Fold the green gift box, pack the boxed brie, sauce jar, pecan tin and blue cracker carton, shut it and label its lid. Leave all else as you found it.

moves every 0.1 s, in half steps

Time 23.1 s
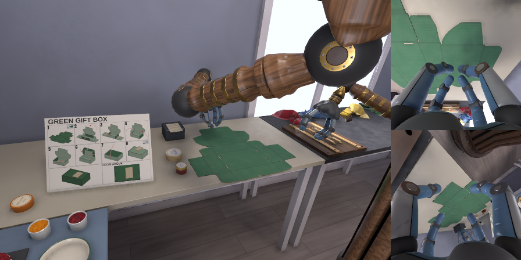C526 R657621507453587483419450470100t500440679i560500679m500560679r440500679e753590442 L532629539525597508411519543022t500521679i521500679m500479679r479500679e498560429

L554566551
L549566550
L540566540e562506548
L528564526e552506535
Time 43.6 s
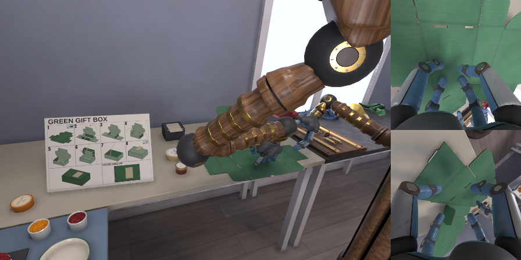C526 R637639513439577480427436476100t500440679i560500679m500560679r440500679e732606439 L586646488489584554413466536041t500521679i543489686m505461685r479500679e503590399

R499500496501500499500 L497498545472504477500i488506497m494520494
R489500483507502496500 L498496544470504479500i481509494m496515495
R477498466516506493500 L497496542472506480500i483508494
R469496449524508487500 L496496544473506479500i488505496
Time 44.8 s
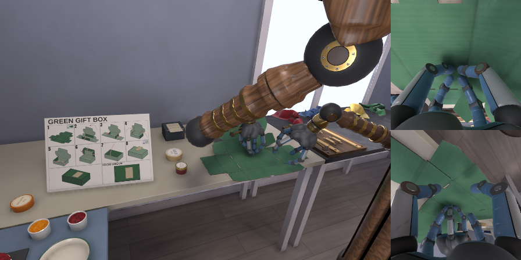C526 R616638482463587534410476464100t500440679i560500679m500560679r440500679e741602435 L586653509524597508413518546020t500518677i519498678m500479679r479500679e508583418

R458498438530508485500e438532505 L500524497
R458500440530508485500e425538501 L501524496t500504502i503503501
R458502443530508485500e418538500 Lt500506503i504504502
R462510448525508486500e422530510 Lt500507505i505505503
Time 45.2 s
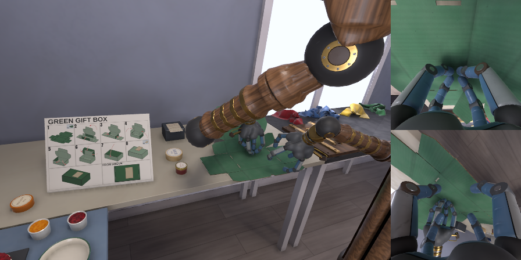C526 R607638469475580555406494467100t500440679i560500679m500560679r440500679e726609436 L585653510524597509413517546018t500516675i517497676m500479679r479500679e509583418

R469522457520508489500e436518518 Lt500508506i506506504
R483540477511504494500e466504525 Lt500509506i507506504
R494552497e493490538 Lt500511506i508507504
R500550506e503488531 Lt500512506i509507504
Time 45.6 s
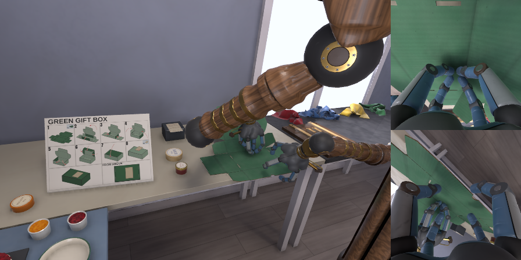C526 R604647466480576561405500469100t500440679i560500679m500560679r440500679e718610442 L585653510524597509413517546017t500515676i517498677m500479679r479500679e508583418

R501538504e504492513 Lt500513507i510507505
R501520501 L506522494t500514507i511507505
Lt500515507i511507505
Lt500516507i512506505
Lt500517507
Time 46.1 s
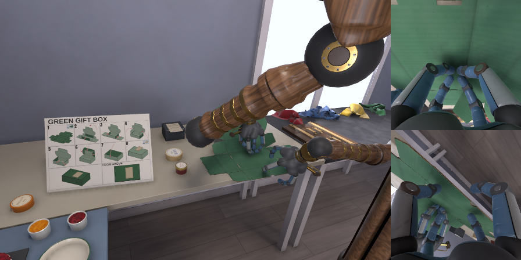C526 R604651466480577561405500469100t500440679i560500679m500560679r440500679e719609444 L585653509524597509413517546019t500517677i517501677m500479679r479500679e508583418

Li513506506
Lt500518508i514505506
R499500507 Lt500518508i515505506
R494498517501500499500 Lt500519508
R493490521 Li516504507
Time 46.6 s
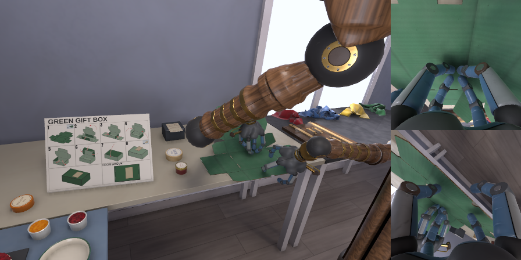C526 R603651468480577561405500469100t500440679i560500679m500560679r440500679e719609444 L586653509524597509413517546020t500518677i518502677m500479679r479500679e509583418

R493476518 Lt500520509
R493460516 Lt500520509i517503507
R494450514e486506491 Lt500521509
R494444517501502501500e486506491 Lt500521509i518502508
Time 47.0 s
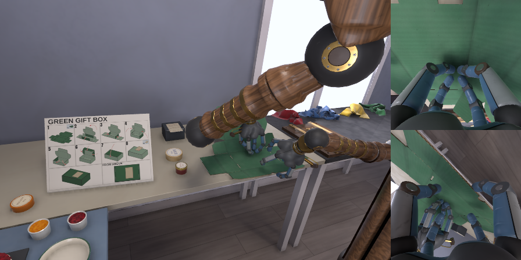C526 R602643472480577561405500468100t500440679i565500680m500560679r440500679e716610444 L586653509524597509413517546020t500518677i518502678m500479679r479500679e509583419

R494446523508502503500i493501499e487504499 Lt500522509i518501508
R493450527517500506500i490501499e493500507 Li519500508
R491456531525500509500i487501498 Lt500521508i520499508
R490464533530500510500i485500498
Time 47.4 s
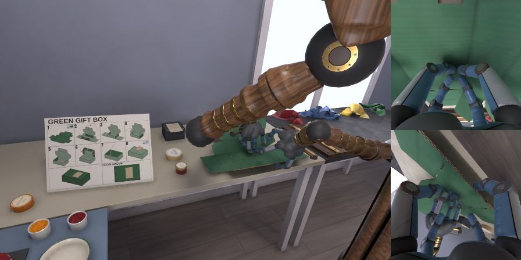C526 R600632477478569569405500469100t500440679i568500680m500560679r440500679e715610445 L586652509524597509413517546021t500519678i518503678m500479679r479500679e509583419

R490474533533500510500i484500498 Li521498508
R490482533534502511500i485500498
R490490533535500513500i486500498 Li522498508
R491498528533500510500i486500498 Li522497509
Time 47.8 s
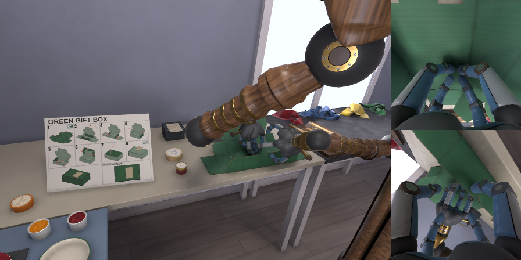C526 R598627484473549583405500469100t500440679i559500678m500560679r440500679e716607450 L586652509524597509413517546021t500519678i519502678m500479679r479500679e509583419

R493504524525500509500e504494510 Li522497508
R494506514517498506500e504496504
R499504507i497500500 Li523496509
R500502503504500501500i500500501
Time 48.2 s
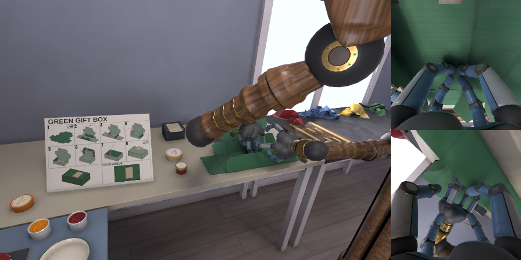C526 R597628488471537588405500469100t500440679i551500677m500560679r440500679e717606452 L586652509524597509413517546020t500519678i519502678m500479679r479500679e509583419

Ri503500501
Ri505500501 Li524495509
R500500500496500499500i506500501
R501500499489500497500i508500502 Li525494509
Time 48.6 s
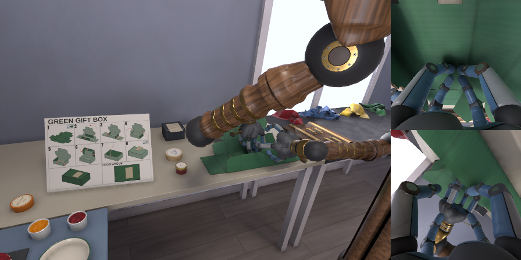C526 R597628488471538588405500469100t500440679i552500677m500560679r440500679e717606452 L586652509524597509413517546020t500519678i519502678m500479679r479500679e509583419

R503498494482500493500i508500502
R503496492475500491500i508500502 Lt500522508
R503500489472500491500i507500501 L501518496i526493510
R504504487470500490500i506500501 L501500496
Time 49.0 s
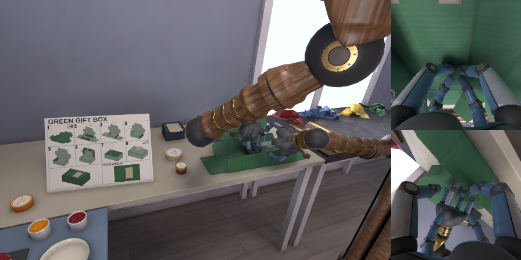C526 R597628485474555580405500469100t500440679i560500679m500560679r440500679e716608449 L586652509524597509413517546023t500521678i521500679m500479679r479500679e509583419

R507506476470500490500 L492484486500500494500
R511508460472500491500e489514472 L476474470503500489500t500512504i519498505
R514506452479500493500e492512475 L461472452506500483500t500502501i509500502
R513502451487500496500i498500500 L451478439506500480500t500487496i489503496e444502409
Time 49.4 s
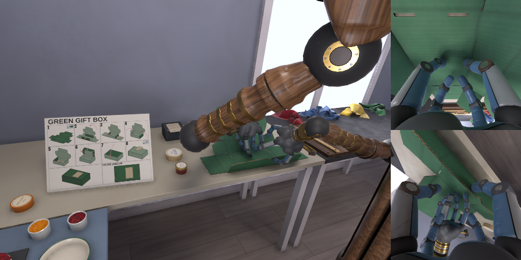C526 R600630478478572566405500469100t500440679i563500680m500560679r440500679e714611444 L581647504531595510414523547041t500539685i543495687m500479679r479500679e503585409

R516504459492500497500i497500499 L446490435506500480500t500483494i480505493e431480411
R527506482487500499500i497500499 L449508443504500482500t500486495i481504493e448488414
R540510506480498500500 L459524453503500483500t500493497i488502495e476510422
R555512521473496504500i499500500 L479534473e497516452
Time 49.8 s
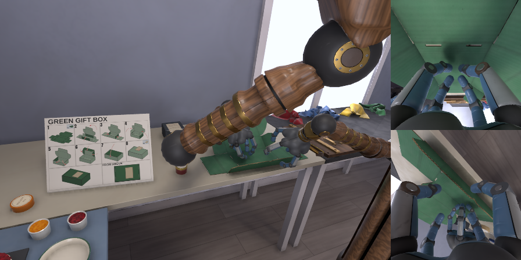C526 R605632473478578558405497468100t500440679i561500679m500560679r440500679e719609444 L571648491544589515418532548023t500522680i523499680m500479679r479500679e492584389

R568514528469496506500 L494538492
R572516533466494506500 L501532499
R571518534465494504500e583460487 L503524497i500501500
R568518537465494504500e575464482 L504522496t500505503
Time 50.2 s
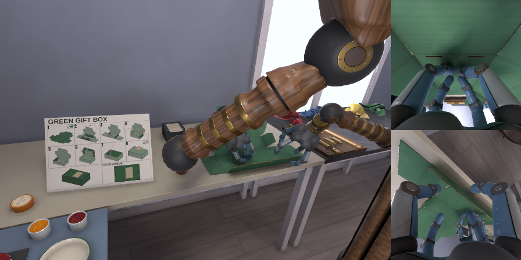C526 R620636479473589537407486466100t500440679i560500679m500560679r440500679e739600444 L569653491544588515418533548017t500515675i518497677m500479679r479500679e493586386

R568518540466494506500e568464486 Lt500508505i504504503
R569518541466494506500e559464492 Lt500510505i505505503
R568518543466494506500e547466496 Lt500511506i507506504
R565518543466494506500e537470503 Lt500513507i508507504
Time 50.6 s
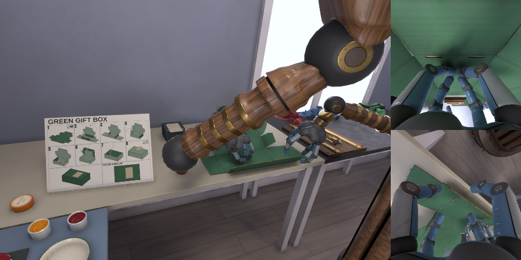C526 R635640487469594511409474467100t500440679i560500679m500560679r440500679e752592441 L569653491544588515418533548016t500514675i517497677m500479679r479500679e493586386

R562518540466494506500e528474509 Lt500514507
R552516533473496504500 Lt500515508i509508505
R540510523480496503500 Lt500516508i510508505
R521506513489498503500 Lt500517508i511508505
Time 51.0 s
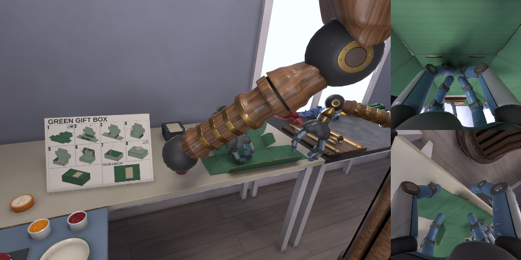C526 R646644494465593490412464471100t500440679i560500679m500560679r440500679e757587443 L570653491544588515418533548017t500515676i517498677m500479679r479500679e493586386

R503502503 Lt500518509i512508506
R486502494 Lt500519509i512508506
R472504489 Lt500520509i513508506
R458506486 Lt500521509i514508506
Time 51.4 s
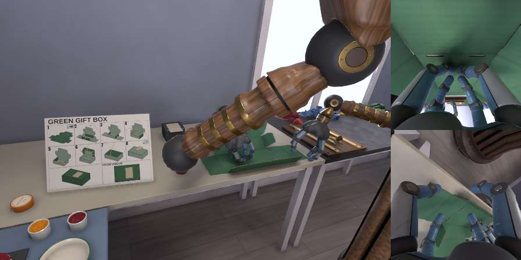C526 R644644493464593489412462471100t500440679i560500679m500560679r440500679e755588444 L570652491544588515418533547018t500516677i517500678m500479679r479500679e493586386

R452506489 Lt500522509i515508506
R459504510500506500500 Li516508506
R469502534500514503500 Lt500523509
R480498554499518507500 Lt500524509i517508506
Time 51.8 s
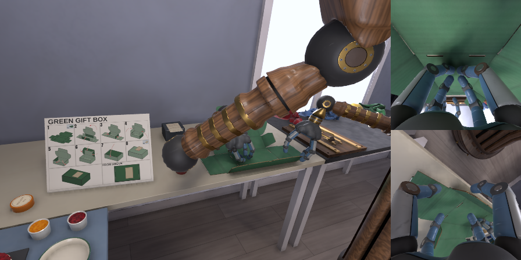C526 R635645496463592490411462476100t500440679i560500679m500560679r440500679e748591448 L570652491544588515418533547019t500517677i517500678m500479679r479500679e493586386

R487496561499522510500 Lt500525510i518507507
R489492551500524514500
R484490532500524520500i498500500 Li519506507
R482490518500528520500i497500500
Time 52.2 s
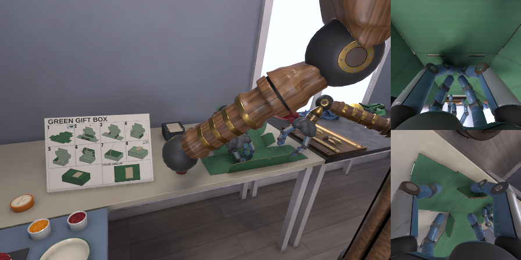C526 R632644507452588495413452492100t500440679i562499679m500560679r440500679e745595445 L570652490544588515418533547020t500518677i518501678m500479679r479500679e493586386

R479490504500530517500 Lt500525510i520506507
R473490487501532510500i497501499 Li520505507
R468494476501534504500i497502499e472536446 Li521505507
R462500467500532497500 Li521504507
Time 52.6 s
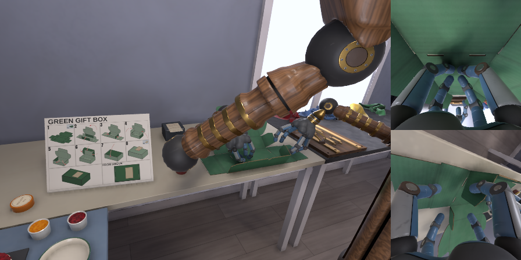C526 R626642506445583508418445513100t500440679i558498678m500560679r440500679e741603433 L570652490544588515418533547020t500518677i519502678m500479679r479500679e493586386

R461504463499530493500i500503500e475520486 Li521504508
R465508462499524490500e489504508 Lt500525509i521503508
R475512463497516489500i502503501e489502511
R487508479499508493500i503502501e490504504 Li522503508
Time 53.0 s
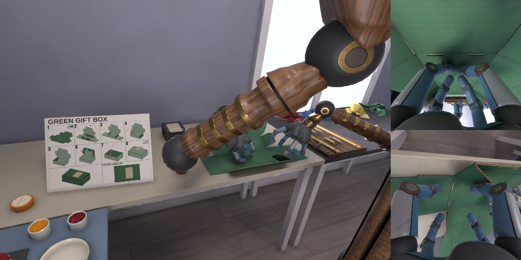C526 R619644498453587516418450529100t500440679i557501678m500560679r440500679e737605432 L570652490544588515418533548020t500518677i519502677m500479679r479500679e493586387

R497504492 Li522502508
Ri503500500 Li522502509
R500500500 Li523502509
Ri502499500 Li523501509
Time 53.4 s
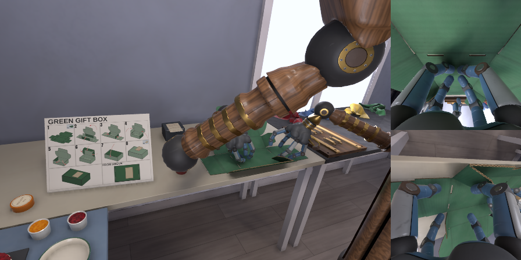C526 R619644497454587517418451530100t500440679i559502679m500560679r440500679e737606432 L570652490544588515418533548020t500518677i519502678m500479679r479500679e493586387

R501498501i502498500 Li524501509
R510494516501494507500
R521488533504488513500 Li524500510
R542488545504480516500i501499500 Li525500510
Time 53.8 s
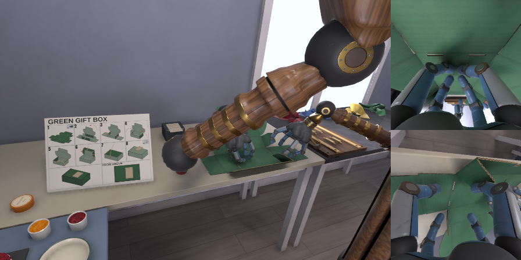C526 R621643501450585516419447525100t500440679i561500679m500560679r440500679e740604432 L570652490544588515419533548020t500518677i519502678m500479679r479500679e493586387

R561492550504474518500i500499500e559458509
R568494551503470517500e557456511 Lt500525509i526499510
R566492547501468516500i499500500e547458521
R558490536501468510500 Li526498510
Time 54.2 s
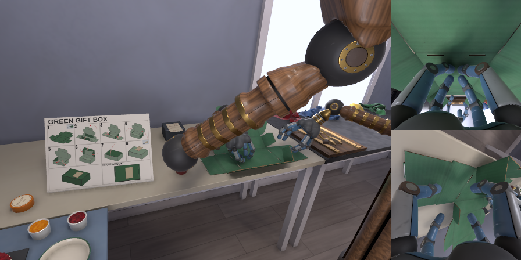C526 R634641511437578505422437506100t500440679i561500679m500560679r440500679e752594436 L570652490544588515418533548021t500519678i519502678m500479679r479500679e493585387

R551490523500466503500 Li527498510
R547490516500466500500
R542492514500466500500 Li527498510
R538498513500468500500 Li527498510
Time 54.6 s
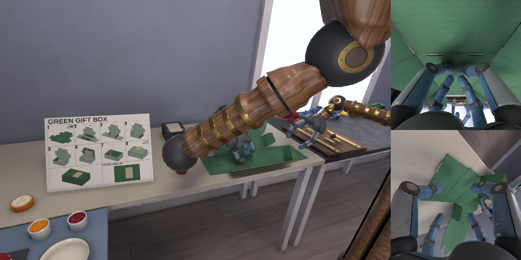C526 R645639515437577488425436485100t500440679i560500679m500560679r440500679e757586445 L570652491544588515418533548021t500519678i519501678m500479679r479500679e493585387

R531506511500474500500 Li528497510
R514520506500486500500
R501528501 Lt500524509
R496520499
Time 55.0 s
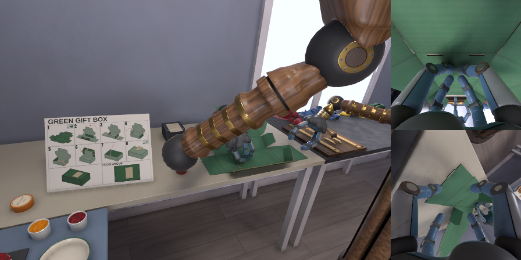C526 R649643517439576480427436476100t500440679i560500679m500560679r440500679e757584449 L570652491544589515418533548021t500519678i520501678m500479679r479500679e493585387

R499506499 Lt500523509i529497510
Lt500523508
Li529496510
R499502499 Li530496510
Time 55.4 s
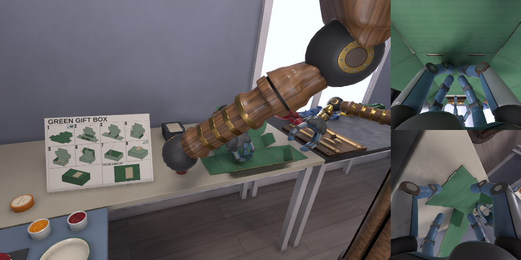C526 R649644516439577481427436476100t500440679i560500679m500560679r440500679e756584449 L570652491544588515418533548021t500520678i520501678m500479679r479500679e493585387

R494510500 Lt500522508
R492516500
R486512497 Li530496510
R480506494 Lt500521508
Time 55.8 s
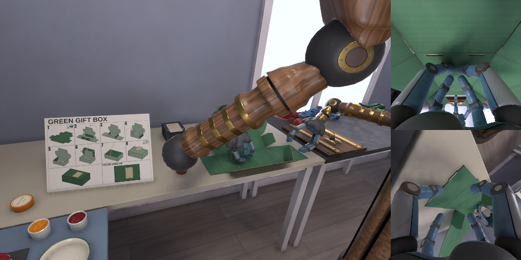C526 R647646516439577481427436476096t500444678i560500679m500560679r440500679e755585449 L570652491544589515418533548021t500520678i520501678m500479679r479500679e493585387

R477504491t500496501e493500510 Li531496510
R479502490499500501500t500495502
R483496491t500494502 Li531495510
R487490493 Lt500520508
